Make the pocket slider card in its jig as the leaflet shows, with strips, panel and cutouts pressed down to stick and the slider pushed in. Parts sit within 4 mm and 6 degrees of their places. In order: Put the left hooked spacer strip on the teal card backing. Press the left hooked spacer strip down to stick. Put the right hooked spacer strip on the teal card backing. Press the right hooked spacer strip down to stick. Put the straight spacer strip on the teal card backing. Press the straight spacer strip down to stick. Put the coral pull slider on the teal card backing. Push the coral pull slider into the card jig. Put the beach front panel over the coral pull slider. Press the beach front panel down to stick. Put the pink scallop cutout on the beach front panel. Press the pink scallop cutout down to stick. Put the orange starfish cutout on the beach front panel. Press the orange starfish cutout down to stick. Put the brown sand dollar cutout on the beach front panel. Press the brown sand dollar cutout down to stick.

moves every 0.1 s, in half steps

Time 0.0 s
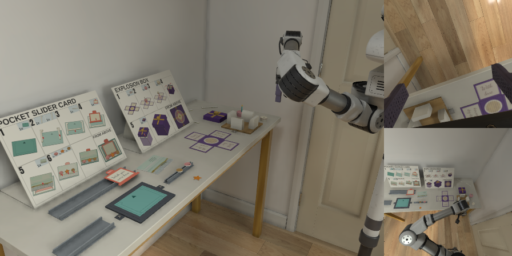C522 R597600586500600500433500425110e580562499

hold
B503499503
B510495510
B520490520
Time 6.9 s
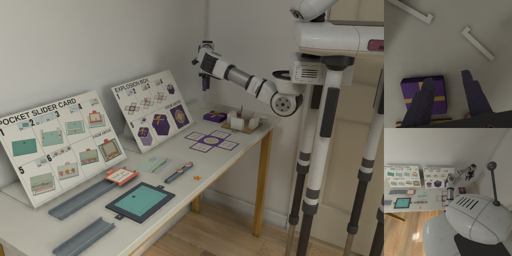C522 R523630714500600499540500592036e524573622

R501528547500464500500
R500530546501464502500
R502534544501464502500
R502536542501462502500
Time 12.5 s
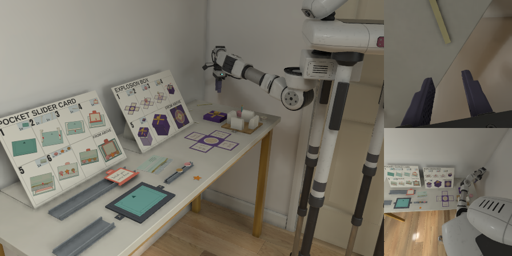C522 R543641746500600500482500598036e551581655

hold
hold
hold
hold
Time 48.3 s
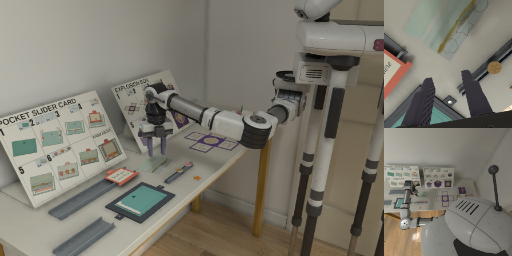C522 R471640536499600499593501536036e550599492

R534502605502528499500
R533502607502528499500
R531500605502526499500
R531500605502526499500
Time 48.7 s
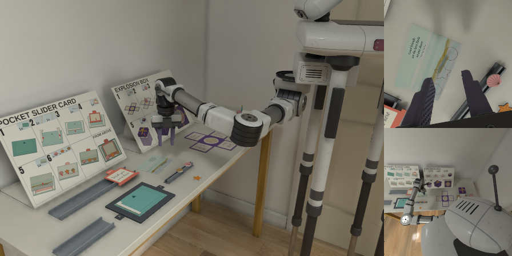C522 R478641559500600500599500516036e544599496

R531500605502528499500e465450530
R531500605500528500500e460452536
R533500604500526500500
R531502605502526499500
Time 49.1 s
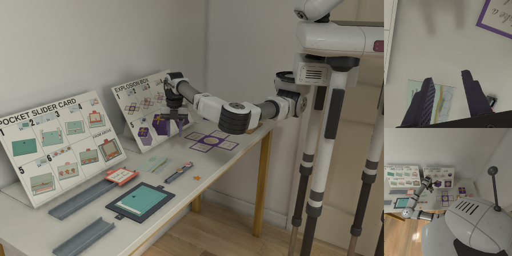C522 R485641582500600500600500496036e535592504

R530500603502528499500
R531500605500528500500
R531500605500528500500
R531500605500528500500
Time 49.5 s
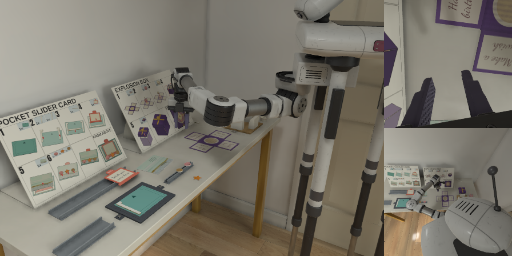C522 R492641604500600500597500475036e524591517

R531500605502526499500
R531500605502526499500
R530500603501528502500e459502588
R530498603501528502500e463506590
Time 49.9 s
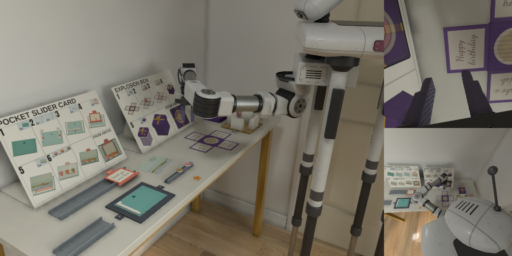C522 R499641627500600500590500456036e515590535

R531500605500526500500e469500593
R531500605500526500500e474498597
R531500605500528500500
R531500605502528499500
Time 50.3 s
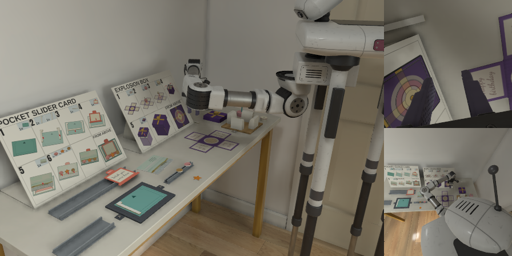C522 R506641649500600499579499439036e509590556

R531500605503528500500
R531498605501526502500
R531498605501526502500
R531500605501528502500
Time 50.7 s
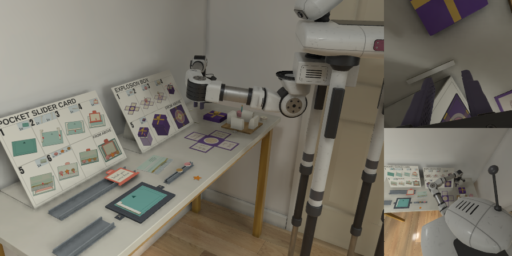C522 R513641672500600500565500424036e508589578

R530500606502528499500
R527500606502528499500
R515500607501528502500
R497500606501526502500
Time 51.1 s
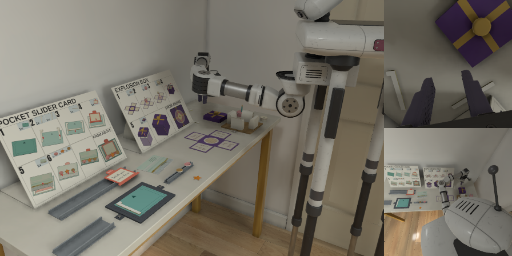C522 R518641695500600499548499412036e514589601

R467498597501520502500
R440504585503514500500
R425520569503508500500
R427542552
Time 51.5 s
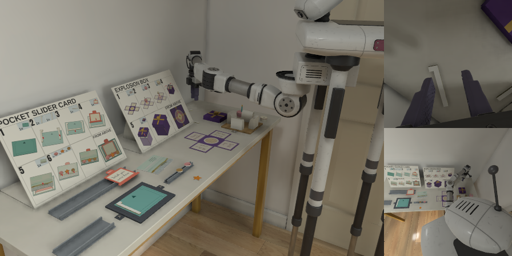C522 R506643712501600500540499408036e525590622

R449558529
R474560513
R488540501
R494514499
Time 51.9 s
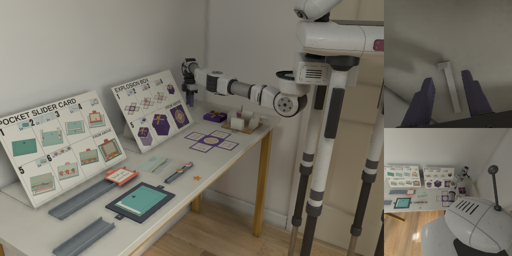C522 R501653714500600500540500408036e530595628

hold
hold
R493516498500502500488
R489532496
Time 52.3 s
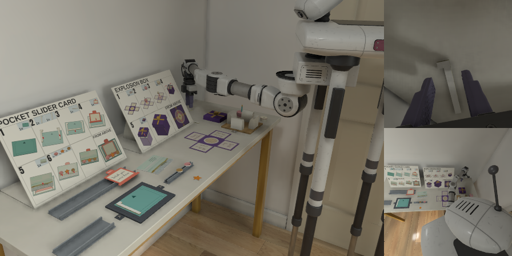C522 R500656714500600500539500408036e530596628

R492536496
R495530497
R499520498
R500510500
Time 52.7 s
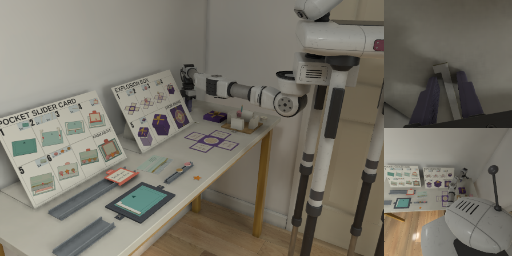C522 R499661714500600500539500408024e530599628

hold
R500502500500500500483
hold
hold
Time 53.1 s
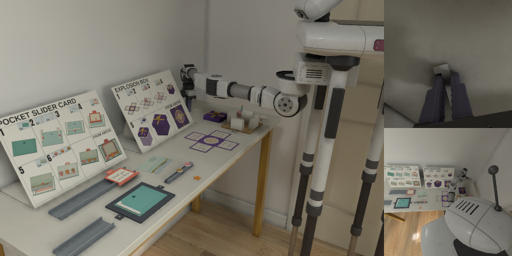C522 R499661713500600500539500408009e530599628

hold
R498502501500500500497
hold
hold
R498482501
